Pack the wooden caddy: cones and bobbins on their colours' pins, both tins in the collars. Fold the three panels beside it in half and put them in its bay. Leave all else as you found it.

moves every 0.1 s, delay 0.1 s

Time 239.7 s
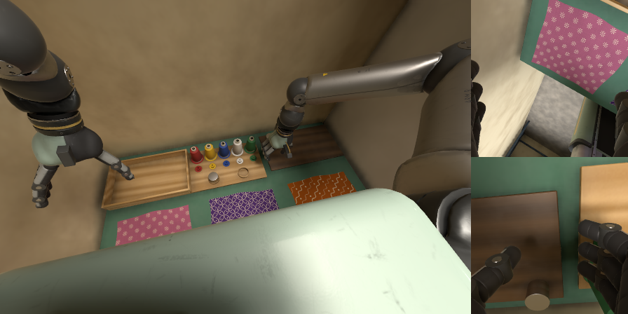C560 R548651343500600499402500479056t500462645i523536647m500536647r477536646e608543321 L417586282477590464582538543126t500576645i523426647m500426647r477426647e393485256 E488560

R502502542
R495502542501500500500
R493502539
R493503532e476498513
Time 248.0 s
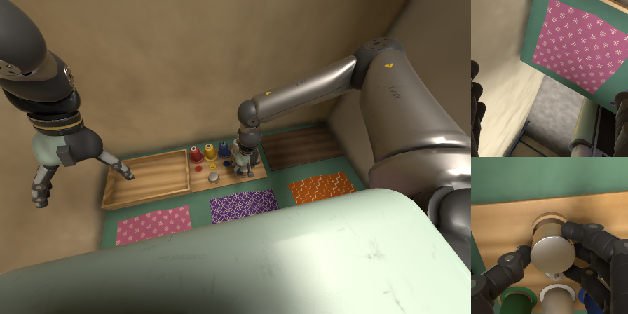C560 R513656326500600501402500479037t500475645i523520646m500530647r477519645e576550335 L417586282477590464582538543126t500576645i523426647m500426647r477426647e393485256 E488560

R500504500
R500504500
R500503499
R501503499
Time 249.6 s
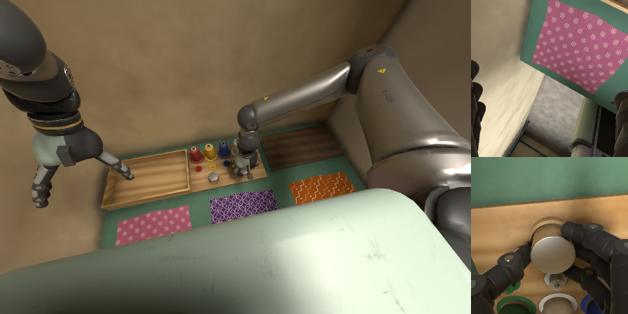C560 R513661326500600501402500479037t500475645i523520646m500530647r477519645e576553335 L417586282477590464582538543126t500576645i523426647m500426647r477426647e393485256 E488560

R500502499
R500502499
hold
hold
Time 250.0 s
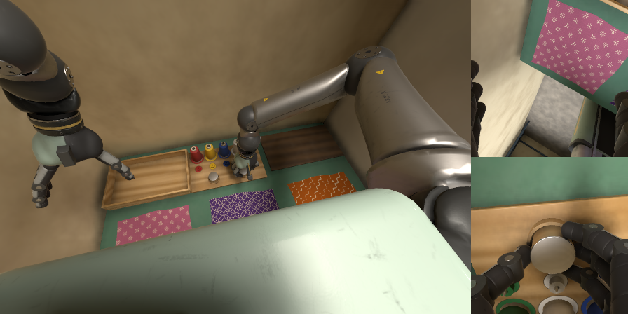C560 R512662326500600501402500479037t500475645i523520646m500530647r477519645e575553335 L417586282477590464582538543126t500576645i523426647m500426647r477426647e393485256 E488560

R500501500
hold
hold
R501501499t500508498m500488497
Rt500503499i500499500m500496499
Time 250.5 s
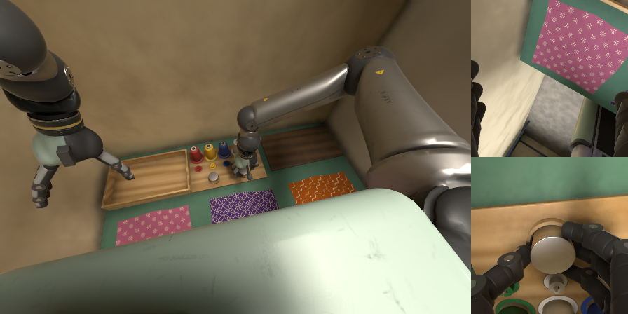C560 R512662326500600501402500479037t500475645i523520646m500530647r477519645e575554335 L417586282477590464582538543126t500576645i523426647m500426647r477426647e393485256 E488560

Rt500499500i500501500m500501500r500501500
hold
Rt500499500i500501500m500501500r500502500
Rt500499500i500502500r500502500
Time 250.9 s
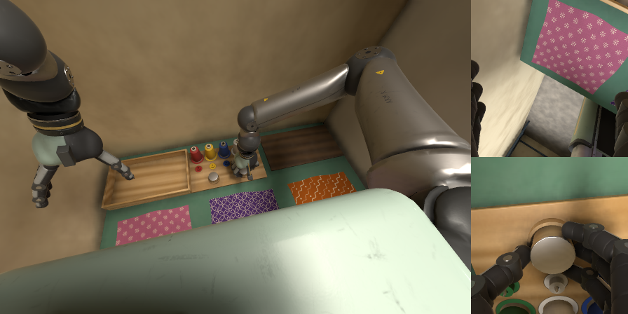C560 R512662326500600501402500479040t500473645i523521646m500531647r477520645e575554335 L417586282477590464582538543126t500576645i523426647m500426647r477426647e393485256 E488560

Rt500497500i500504500m500503500r500504500
Rt500492500i500509501m500506500r500509501
Rt500490500i500512501m500508500r500512501
Rt500493500m500505500r500510501
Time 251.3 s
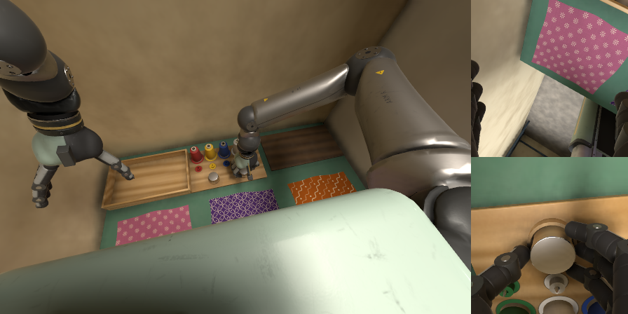C560 R513662326500600501402500479046t500471645i523525646m500534647r477524645e575554335 L417586282477590464582538543126t500576645i523426647m500426647r477426647e393485256 E488560

Rm500501500
hold
R500500499m500498500
R500497499i500501500m500497500r500501500
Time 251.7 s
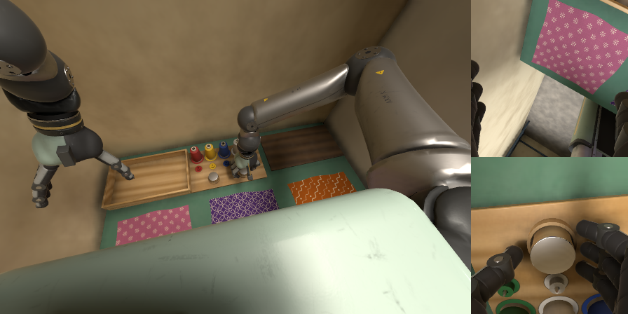C560 R513662326500600501402500479056t500464645i523534647m500538647r477534646e575554335 L417586282477590464582538543126t500576645i523426647m500426647r477426647e393485256 E488560

R500492499
R500485500
R500479500
R499476500500497500500
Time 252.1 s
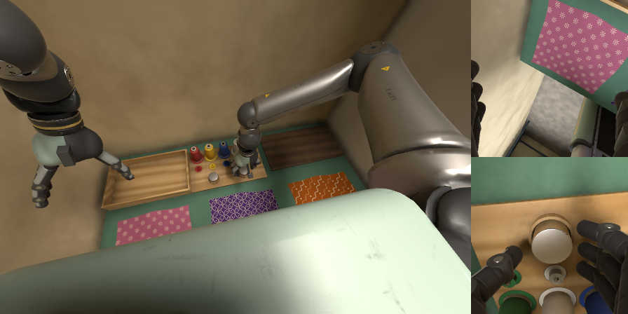C560 R512657326500600501402500479054t500464645i523535647m500536647r477534646e576551335 L417586282477590464582538543126t500576645i523426647m500426647r477426647e393485256 E488560

R499477501500494500500
R499484502500490500500e498484499
R499491501500485500500 Le500499501
R499495500500483500500
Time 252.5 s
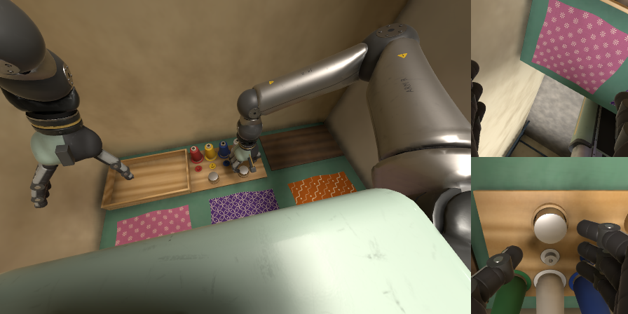C560 R512648327500600501405500468054t500464645i523535647m500536647r477534646e577544335 L417585282477590464582538543126t500576645i523426647m500426647r477426647e393484256 E488560

R499496501500483500500
R500497500500483499500
R499495500500484500500
R499495501500483500500
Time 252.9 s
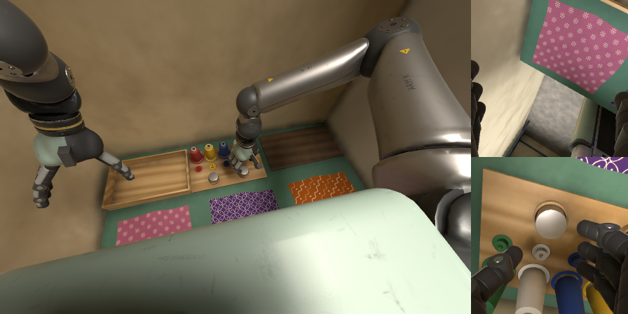C560 R511646328500600500417500444054t500464645i523535647m500536647r477534646e576542335 L417586282477590464582538543126t500576645i523426647m500426647r477426647e393485256 E488560

R499495501500483500500
R499495501500483500500
R499495501500483500500
R499495501500483500500
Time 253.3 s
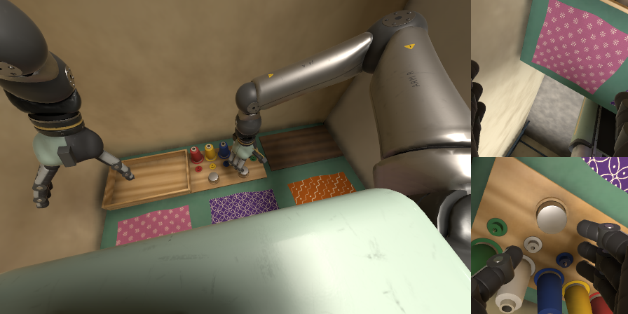C560 R511644329500600500434500425054t500464645i523535647m500536647r477534646e576539335 L417586282477590464582538543126t500576645i523426647m500426647r477426647e393485256 E488560

R499495501501483500500
R499495502501484500500
R499495502500484500500
R499496501500483500500
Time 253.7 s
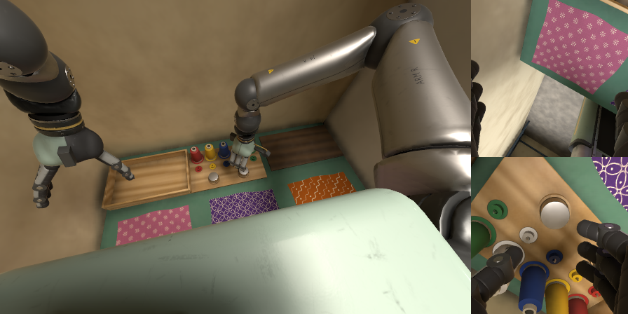C560 R510641330500600500455500411054t500464645i523535647m500536647r477534646e575537334 L417586282477590464582538543126t500576645i523426647m500426647r477426647e393485256 E488560

R499496501500483500500
R499495501500483500500e498491499
R499495501500484500500e498491499
R499495501500483500500e499492499
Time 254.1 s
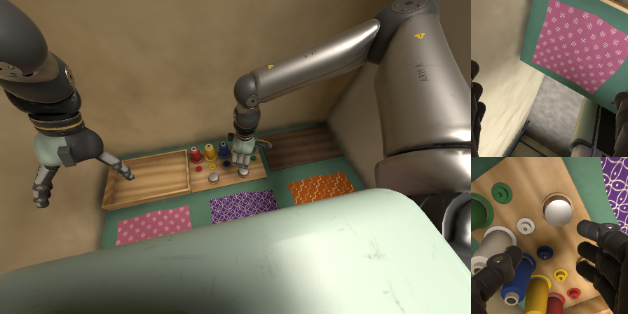C560 R510639330500600500480500402054t500464645i523535647m500536647r477534646e575534334 L417586282477590464582538543126t500576645i523426647m500426647r477426647e393485256 E488560

R499495502500483500500e499493499
R499495502501484500500e499494499
R499496501501485500500e499494499
R499496500500487500500e499494499
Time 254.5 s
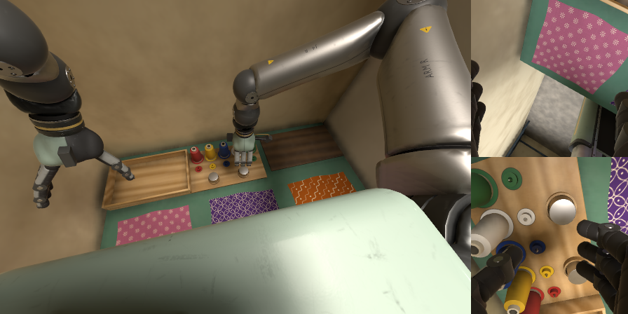C560 R509637331500600500505500400054t500464645i523535647m500536647r477534646e574531334 L417586282477590464582538543126t500576645i523426647m500426647r477426647e393485256 E488560

R500497500500490500500e499495499
R500498500500493500500
R500499500500495500500
R500500500500497500500
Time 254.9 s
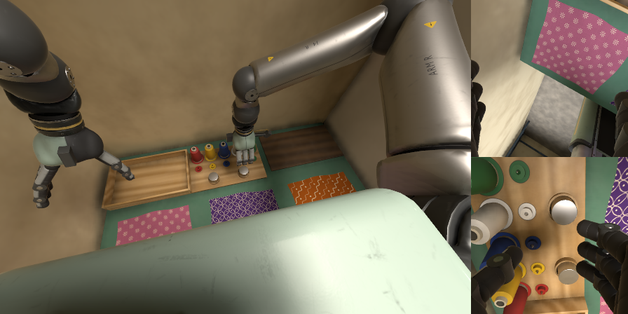C560 R509635332500600500519500402054t500464645i523535647m500536647r477534646e574529333 L417586282477590464582538543126t500576645i523426647m500426647r477426647e393485256 E488560

hold
hold
hold
B494498500
B483494500
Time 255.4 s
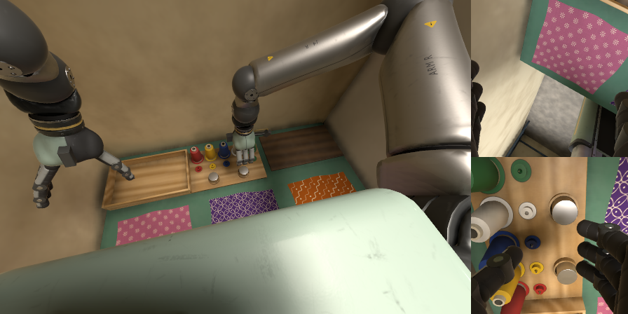C560 R509635332500600500521500402054t500464645i523535647m500536647r477534646e574529333 L417586282477590464582538543126t500576645i523426647m500426647r477426647e393485256 E488560

B470490500
B459487500
B451484501
B445482501
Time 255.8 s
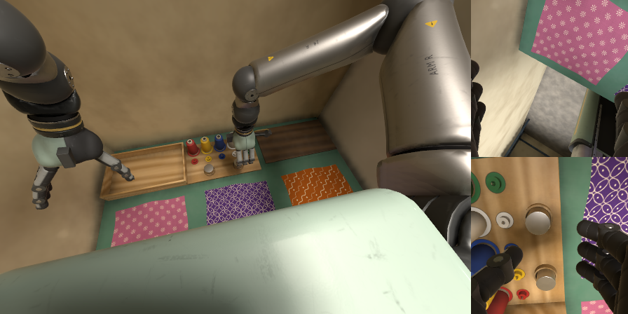C560 R509635331500600500521500402054t500464645i523535647m500536647r477534646e573529335 L417586281477590464582538543126t500576645i523426647m500426647r477426647e391485258 E488560

B441481501
B441481500
B443481500
B446482500
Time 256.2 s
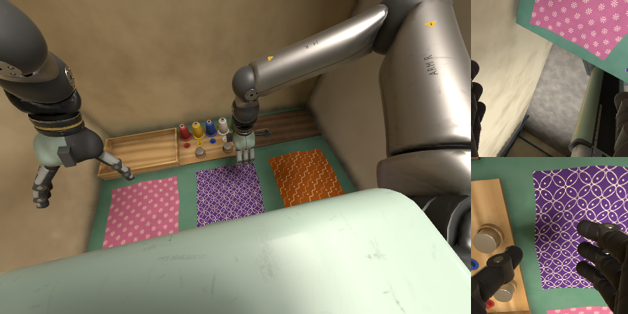C560 R509635332500600500521500402054t500464645i523535647m500536647r477534646e572529337 L417586282477590464582538543126t500576645i523426647m500426647r477426647e391485259 E488560

B454485501
B462488501
B473491500
B484495500
